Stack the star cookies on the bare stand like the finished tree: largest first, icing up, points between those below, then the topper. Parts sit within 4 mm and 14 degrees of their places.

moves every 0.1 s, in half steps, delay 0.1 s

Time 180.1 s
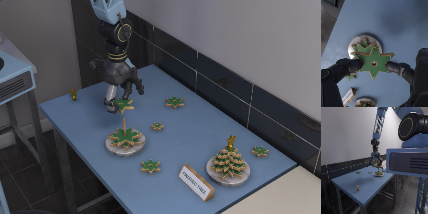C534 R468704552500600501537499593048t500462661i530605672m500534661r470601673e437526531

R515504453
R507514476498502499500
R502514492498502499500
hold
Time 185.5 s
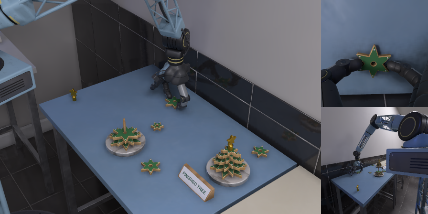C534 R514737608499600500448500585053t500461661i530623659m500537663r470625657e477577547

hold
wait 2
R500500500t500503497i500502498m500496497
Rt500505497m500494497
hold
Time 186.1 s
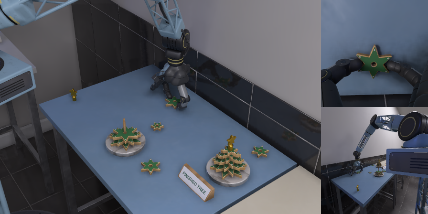C534 R514737608499600500448500585051t500462661i530622659m500537663r470625657e477577547

Rm500496499
Rm500495499
Rt500498502m500497499r500499501
Rt500501501i500499501m500495498r500494505
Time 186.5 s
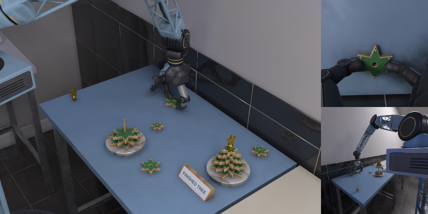C534 R514738608499600500448500585044t500465658i530622660m500532660r470625657e477577547

Ri500495504r500493506
Rt500503498i500493505m500495498r500492506
Ri500493505m500496499r500492506
R500496500i500492506r500492506
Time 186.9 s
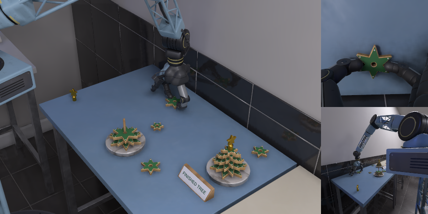C534 R514738608499600500448500585044t500464659i530615665m500531660r470616664e477577547

R500490500i500492505r500492505
R498478499i500493505r500492505
R498466499r500493504
R495450493500502500500i500496502r500493504
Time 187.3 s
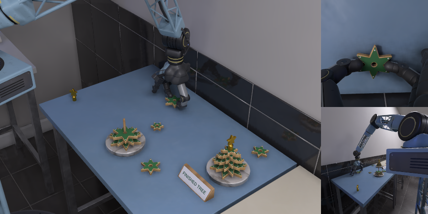C534 R514735607499600500448500585044t500464659i530607670m500531660r470607670e476574546

R488440481500506500500i500499501r500494503
R475436463500512500500i500499500
R459438442500514500500
R450444426500516500500i500501499
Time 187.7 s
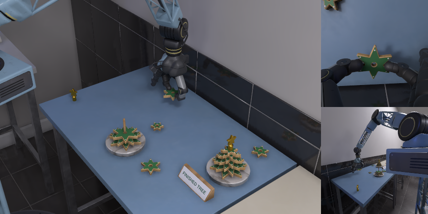C534 R510722602500600500453500588044t500464659i530605672m500531660r470600673e469560541

R443450417499516502500i500498501
R440458415499516502500e456436448
R438462414499516502500e453440448
R439466413501518503500i500497501e450444454
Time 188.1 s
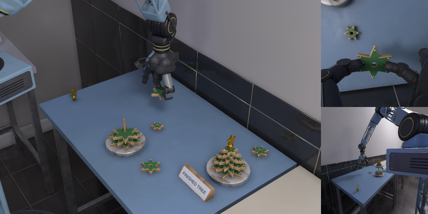C534 R499713585500600500463500593044t500464659i530603672m500531660r470600673e459546531

R437472412501518503500e449448460
R437482409499516502500e453454462
R436490406499516502500
R438494410499516502500
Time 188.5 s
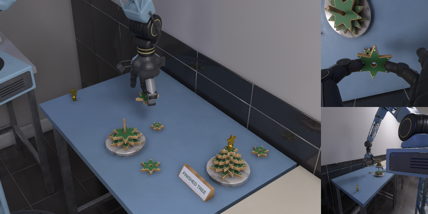C534 R486708566500600501475499597044t500464659i530601673m500531660r470600673e449535523

R441496414499516502500
R447496424499514502500
R457498439499512502500
R468498454497508501500
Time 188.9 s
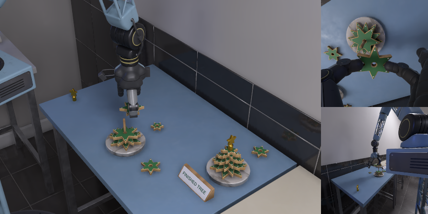C534 R474707549500600501486499599044t500464659i530601673m500531660r470600673e442530518

R480498470497504501500
R490498485500502500500
hold
hold
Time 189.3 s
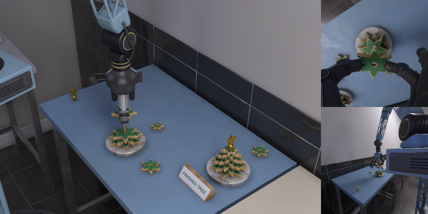C534 R470706544500600501489499599044t500464659i530601673m500531660r470600673e440529517

R499500502
hold
hold
R500508500
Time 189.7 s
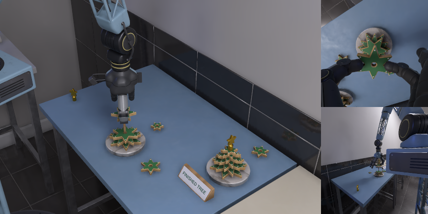C534 R470706544500600501489499599044t500464659i530601673m500531660r470600673e440529517

R498518499
R498524499
R499528502
R500538500
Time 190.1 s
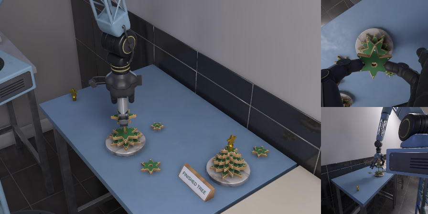C534 R470710544499600501489499599044t500464659i530601673m500531660r470600673e444531520

R500550500
R500558500
R500554500
R500538500
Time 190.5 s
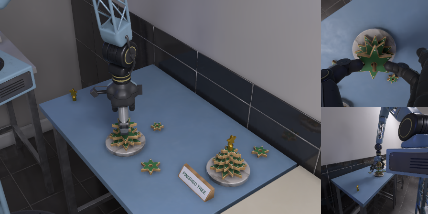C534 R470721544499600501489499599044t500464659i530601673m500531660r470600673e453539529

R500518500
R499506502
R500500500
hold
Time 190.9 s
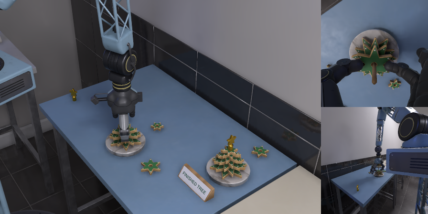C534 R470725544499600501489499599044t500464659i530601673m500531660r470600673e455541533

hold
Ri500499500m500497500
Rt500501500i500499500m500499500
Rt500500501i500501500m500501500
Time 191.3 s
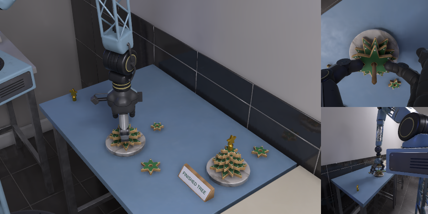C534 R470725544500600501489499599044t500464659i530600673m500531661r470600673e455541533

Rt500499501i500501500
Rt500498502m500501500
Rt500498503m500502500
Rt500499500i500511493m500504501r500512493
Ri500516490r500515491
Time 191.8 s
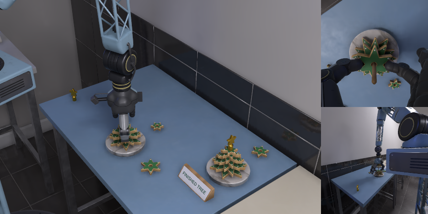C534 R470725544500600501489499599048t500462661i530603672m500533661r470603672e455541533

Ri500518488r500516490
R500492500i500513491r500513491
R500482500i500508494r500509493
R501464498500502500500i500504496r500506495
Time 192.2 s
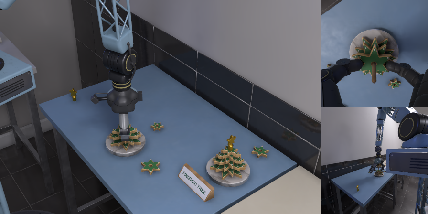C534 R470724544500600501489499599050t500462660i530622660m500535661r470620661e454541533

R503450495500506500500
R511444485500514500500i500502498
R519448471499520502500
R532466456499524502500e475486422
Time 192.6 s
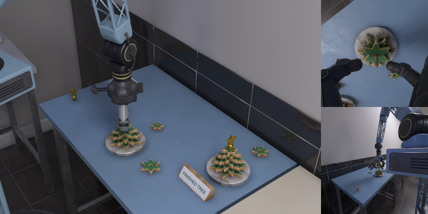C534 R471714542500600500495500600050t500462660i530621661m500536661r470625657e447534524

R543486444500524500500e493502427
R551510435502528501500e510520437
R555526428502532501500e522532448
R555542428500534500500i500503497e535542458
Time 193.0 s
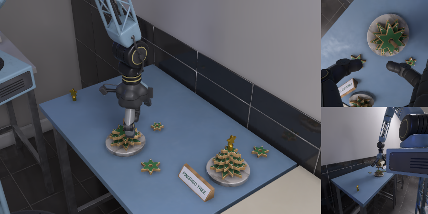C534 R482713528499600501518500598050t500462660i530622659m500536661r470625657e446536507

R551554430498532499500
R544562442498530499500
R535564451498528499500
R523562467499522497500
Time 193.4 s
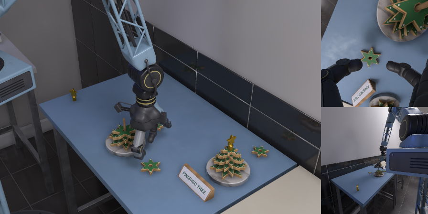C534 R492725516499600500539500592050t500462660i530622659m500536661r470625657e456547500

R512558484499518497500
R505548496
R500538500
R500526500
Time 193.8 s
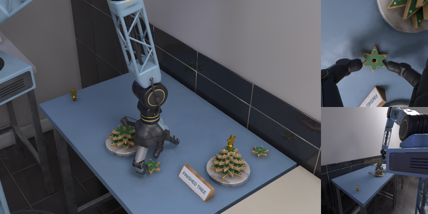C534 R493735513499600500547500589050t500462660i530622659m500536661r470625657e463555503

R500516500500500500500
R502506501
hold
hold
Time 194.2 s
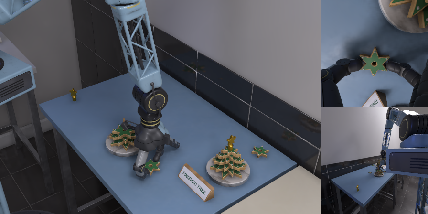C534 R493738513499600500547500588050t500462660i530622659m500536661r470625657e464557503

Rt500502498i500503497m500498499
Rt500505498m500495499
hold
Ri500503497m500496499
Rm500495500
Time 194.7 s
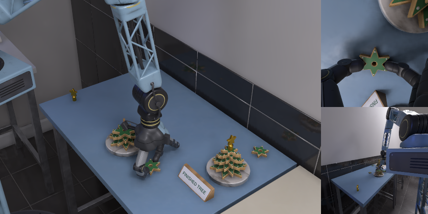C534 R493738513499600500547500589041t500466658i530621660m500531660r470625657e464557503

Rt500503500m500495500
Rt500506500m500495500
Rt500503500i500503497m500498499
Rt500504498i500499500m500495497r500496503
Ri500496503m500494497r500492507
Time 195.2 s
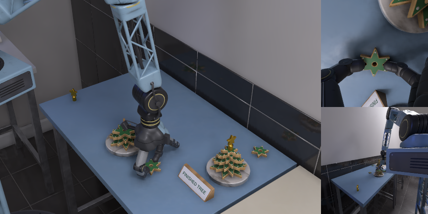C534 R493737513499600500547500589039t500468659i530620661m500530661r470624657e464557503

Rt500502499i500496503m500495498r500493506
Rm500496498r500493506
Ri500502498r500498502
R498494499
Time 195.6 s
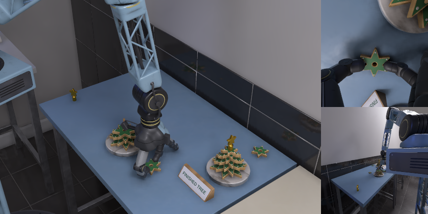C534 R494737513499600501547500589039t500468658i530613667m500530660r470616665e464557503

R500486500
R500474500i500504497r500500499
R499460502r500501499
R495444504
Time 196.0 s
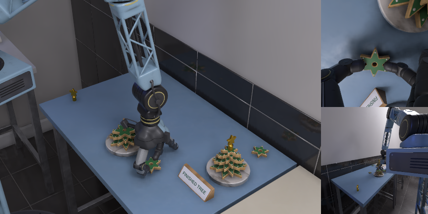C534 R494734513500600500547500589039t500468658i530611668m500530660r470613667e461553502

R492434509500498500500
R486432517i500504497
R480434528500496500500
R471438539
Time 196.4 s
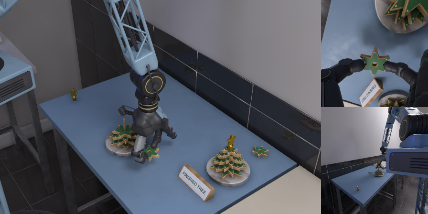C534 R491720516500600500546500589039t500468658i530614666m500530660r470612667e451541502

R464442551500496500500t500503499i500501499
R455452559501496503500m500495498r500503498
R449462565501496503500i500499501r500502498
R447474569
